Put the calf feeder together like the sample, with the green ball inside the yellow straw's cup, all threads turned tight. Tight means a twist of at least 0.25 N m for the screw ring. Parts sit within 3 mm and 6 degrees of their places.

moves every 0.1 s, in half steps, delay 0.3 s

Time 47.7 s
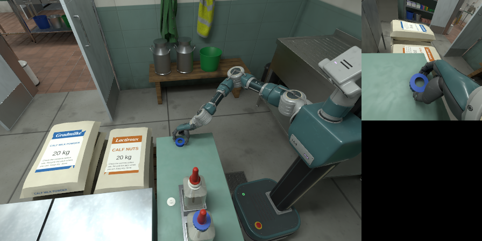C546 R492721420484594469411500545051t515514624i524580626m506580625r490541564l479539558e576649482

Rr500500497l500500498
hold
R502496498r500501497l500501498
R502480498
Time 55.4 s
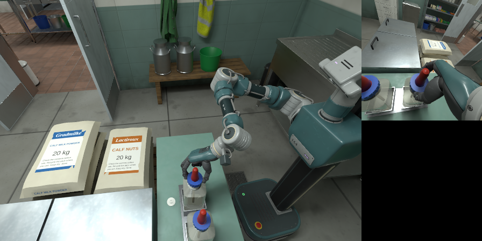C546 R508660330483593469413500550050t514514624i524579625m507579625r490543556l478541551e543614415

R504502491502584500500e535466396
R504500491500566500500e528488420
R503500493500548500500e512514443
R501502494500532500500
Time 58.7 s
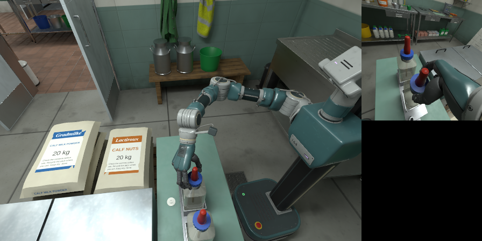C546 R506661330535591480449501414064t515507624i524586625m506587625r490540566l478539559e540635430

R502498498500464502500
R504500497500478500500
R502500498500490500500
hold
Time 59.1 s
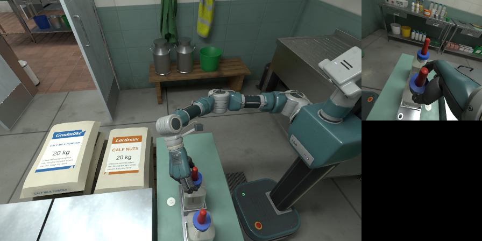C546 R506661329541591499497500400064t515507624i524586625m506587625r490540566l478539559e538637412

R502498500
hold
hold
R504502499502502502500t500505500i500496500m500496500
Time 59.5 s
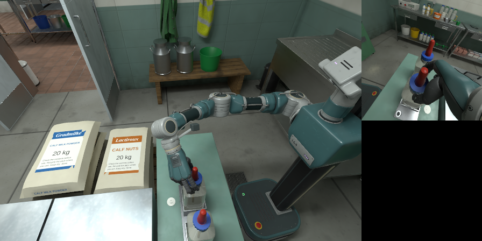C546 R506661329541591503508499400064t515507624i524586625m506587625r490540566l478539559e538637407

R504504499502504502500i500495500m500495500
R502502502502506502500t500505500i500495500
R502502502500506500500t500504500i500495500m500495500
R504500499500508500500t500504500i500495500m500495500
R504500499500510500500t500499500i500500499m500495500
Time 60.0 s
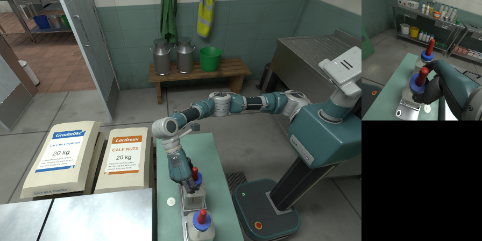C546 R506661329540592503507500400058t515510624i524583625m506584625r490540566l478539559e538637407

R504500499500518500500t500503500i500499500m500499500
R502500502500528500500t501511499i499496500m500497499r500500498l500500498
R503500504500546500500t502518498i499492500m500494499r500500497l501500497e505500570
R505500505500562502500t502518498i499491499m500492498
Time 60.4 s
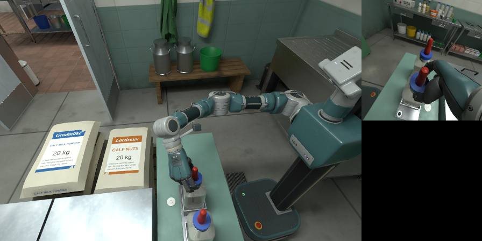C546 R506662329540592501500501400054t515511624i524581625m506579626r490540566l478539559e538638412

R505500507500578502500t502518498i499490499m500491498r500500497l501501497
R507500505500590502500i499489499r500500497
R509500504498592500500m500491498l500501498
R511500502498588500500t501518497r500500497l500500498e519452549
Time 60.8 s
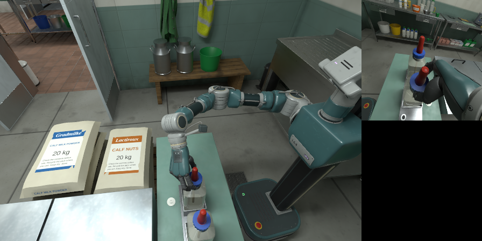C546 R506662330538592487466501406051t515514624i524581625m506580625r490540564l479539557e540637427

R511500502498586500500e512456522
R510500500500588500500r500501497l500501498e506462499
R510500498500592500500
R509500496500598500500
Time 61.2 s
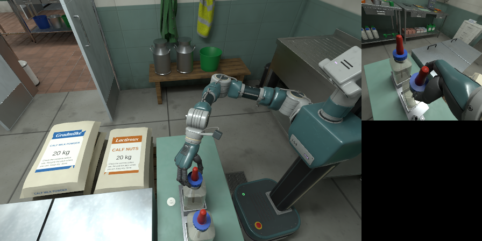C546 R506662330522592468418500443051t516514624i524580626m506579625r490540560l479540554e544628438

R511500496500604500500r500501498l500501498
R511500494498606502500e489466396
R511500492500608502500e494470379
R508498490500608502500i499490499r499501499e500480368
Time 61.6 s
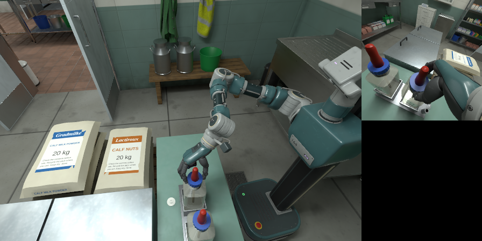C546 R507662330502592461400500495051t515514624i524580626m506579625r490541558l478541552e543623433

R508500488502606500500e513470365
R508500490502596500500e528454377
R506500491500586500500e536454389
R505498493500568500500e529480415
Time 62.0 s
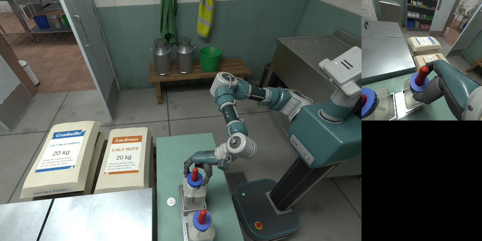C546 R508662330471591471428499570051t514514624i524580626m506579625r490542556l478542551e542616405

R503498493500550500500
R503498495500534500500
R504498497500522500500
hold
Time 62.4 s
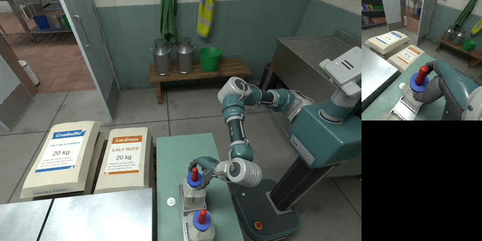C546 R508662329460591491474499597051t515514624i524580626m506579625r490542556l478542551e548610388

hold
hold
R502498500500498500500t501509499i500495499m500496499
R502496500500494500500t499500500i499500500m500500501
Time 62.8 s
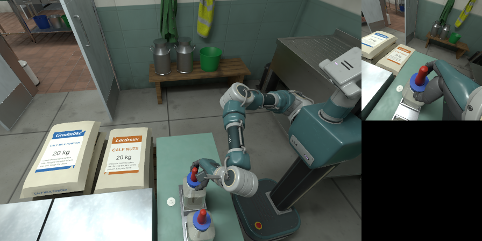C546 R508662329459591496487499599051t514514624i524580626m506579625r490542556l478542551e548612385

R502496502500490500500t500499500i500501500m500501500e501486508
R502496502500486500500t500499500i500502500m500502500e504478511
R505498503500476500500t500499500i500502500m500502499e506470519
R503500504502464500500t500498500i500503500m500503500
R501500506502446500500t500495500i500505500m500505500r500500503l500499503
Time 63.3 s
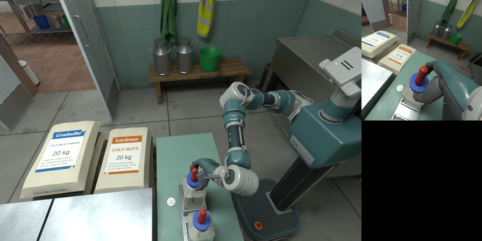C546 R508661329460591494483499598054t514512624i524581626m506580626r490542556l478542551e548609386

R499500506500428498500t501496500i500504500r500499504
R497500507500414498500i500502500r501497504l501498506
R497498507500404500500r500499505l500499503
R497498505500400500500r500500504
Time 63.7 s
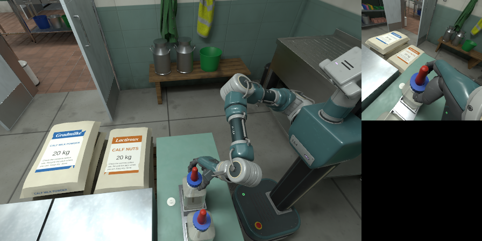C546 R508662329462591485460498592059t514510624i524585626m506584625r490542557l478542551e548605393

R495498505500398500500r500500504l500500502e495528625
R493500503500398500500r500500502
R494500501500400500500r500500502
R494500499500406500500l501500502e503544573
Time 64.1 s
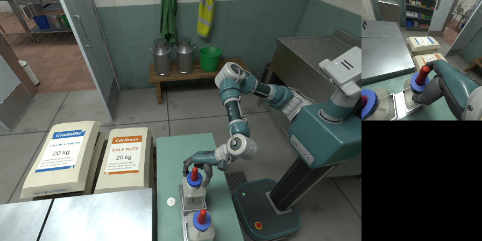C546 R508662330480592466413499550064t515507624i524587626m506586625r490540563l478540556e546606416

R493500497500414498500
R493498495500418498500r500500501
R493500495500420498500l500499501
R495500495500420500500e477580486
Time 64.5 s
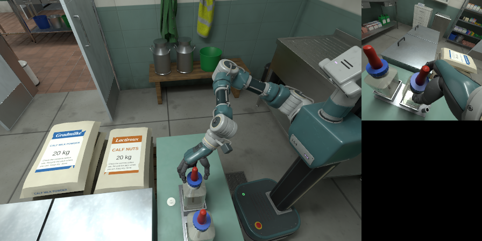C546 R507662330509592462403499476064t515507624i524587626m506586625r490540565l478540558e546616437

R497500493500414500500e469606455
R499500492500408500500e470594426
R499502492500408500500e476552407
R500498492500414500500
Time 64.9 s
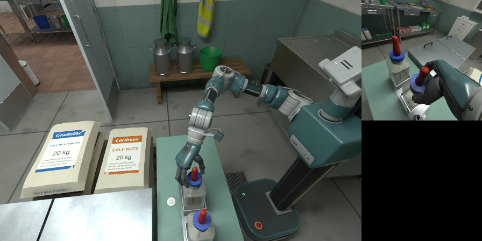C546 R506661330529592473430501428064t515507624i524587626m506586625r490540566l478539560e542631434

R503498493498430502500
R503500493500446502500
R502500498500464502500
R504498497500478500500
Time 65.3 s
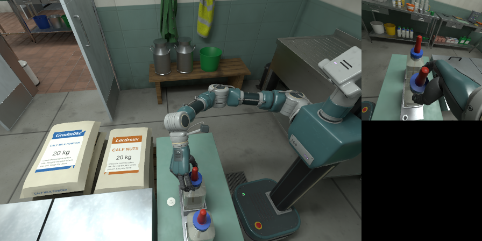C546 R506661329540591494484501401064t515507624i524587626m506586625r490540566l478539560e538638416

R502500500500490500500
hold
hold
hold
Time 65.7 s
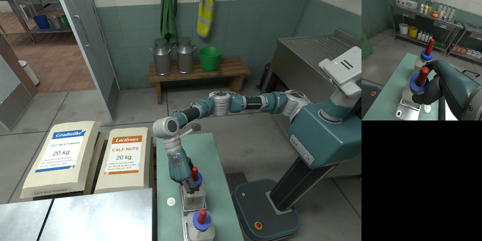C546 R506662329540591503507500400064t515507624i524587626m506586625r490540566l478539560e538637407

R504500497502502502500t500505500i500496500m500496500
R504502497502504502500m500495500
R504502497500506500500t500505500i500496500m500495500
R502500500500508500500t500505500i500496500m500495500
